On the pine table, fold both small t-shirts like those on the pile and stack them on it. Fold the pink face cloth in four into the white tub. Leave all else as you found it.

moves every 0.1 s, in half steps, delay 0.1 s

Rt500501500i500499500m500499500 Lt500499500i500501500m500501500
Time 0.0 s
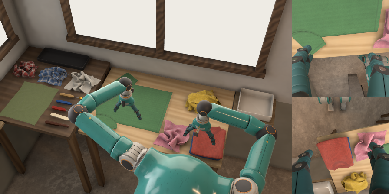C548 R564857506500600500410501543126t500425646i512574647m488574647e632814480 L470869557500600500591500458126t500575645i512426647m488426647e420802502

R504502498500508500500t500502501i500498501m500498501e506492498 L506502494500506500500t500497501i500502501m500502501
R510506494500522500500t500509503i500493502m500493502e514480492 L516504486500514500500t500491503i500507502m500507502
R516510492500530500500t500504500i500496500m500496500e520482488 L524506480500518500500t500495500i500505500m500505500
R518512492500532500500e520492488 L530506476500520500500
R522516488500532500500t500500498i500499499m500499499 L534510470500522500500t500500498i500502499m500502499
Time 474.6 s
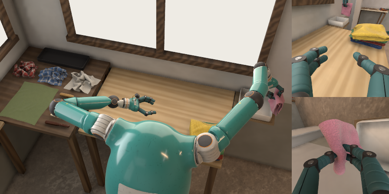C548 R681862580555583490423556530004t500490644i512510645m488510645e622800517 L505875572593534512512500401059t500539645i512462647m488462646e383834539

hold
hold
hold
B501498500
B505493500
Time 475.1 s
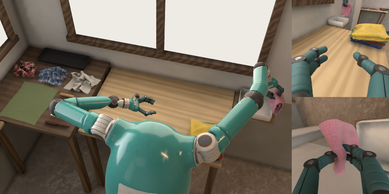C548 R681862580556583490423556530004t500490644i512510645m488510645e622800517 L505875572593534512512500401059t500539645i512462647m488462646e383834539

B512485500
B517478500
B518476500
B516479500
B510487500
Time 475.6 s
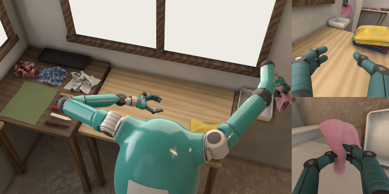C548 R694863584555583490422556530004t500490644i512510645m488510645e634800522 L518875577593534512512500401059t500539645i512462647m488462646e396834544

hold
hold
hold
hold
hold
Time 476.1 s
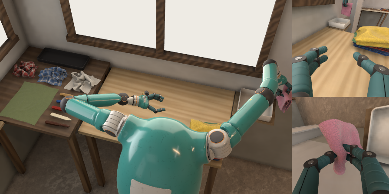C548 R694862584556582490423556530004t500490644i512510645m488510645e635799522 L518875577593534512512500401059t500539645i512462647m488462646e397834544

hold
hold
hold
hold
hold
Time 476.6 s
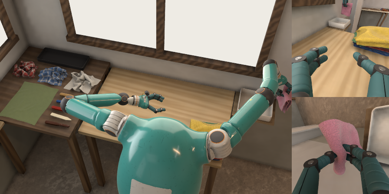C548 R695862584556583490423556530004t500490644i512510645m488510645e635799522 L519875577593534512512500401059t500539645i512462647m488462646e397834544

hold
hold
R500516500
R498532500
R498544502
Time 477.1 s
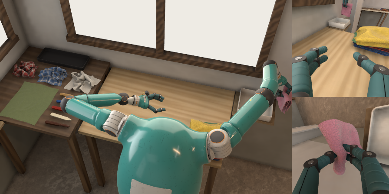C548 R695865584556583490423556530004t500490644i512510645m488510645e635800522 L519875577593534512512500401059t500539645i512462647m488462646e397834544

R496544502
R484536506
R470528510
R460522512
R456522512
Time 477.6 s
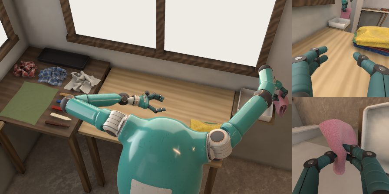C548 R689875586556582490423556530004t500490644i512510645m488510645e634805524 L519875577593534512512500401059t500539645i512462647m488462646e397834544

R452524516
R450528516
R452528516e482504518
R452528514
R454528516
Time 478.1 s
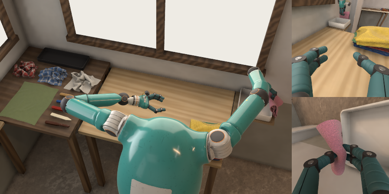C548 R678881590556582490423556530004t500490644i512510645m488510645e631806527 L519875577593534512512500401059t500539645i512462647m488462646e397834544

R456528514
R462526514
R468522512
R482512506
hold
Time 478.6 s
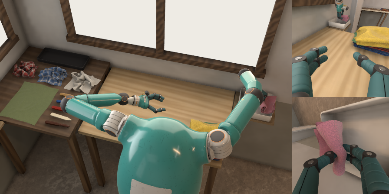C548 R667888594556582490423556530004t500490644i512510645m488510645e627809531 L519875577593534512512500401059t500539645i512462647m488462646e397834544

hold
hold
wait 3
R490510504500500502500
R480518508500500504500
R474524510498500506500
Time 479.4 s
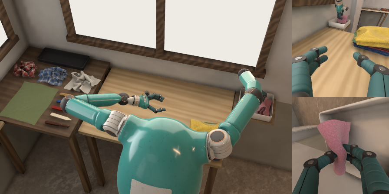C548 R667888594555583490422555530004t500490644i512510645m488510645e626810532 L519875577593534512512500401059t500539645i512462647m488462646e397834544

R474524512500500506500
R478524510500500508500
R486518508502500510500
R490514506502500512500
R492512504502500512500
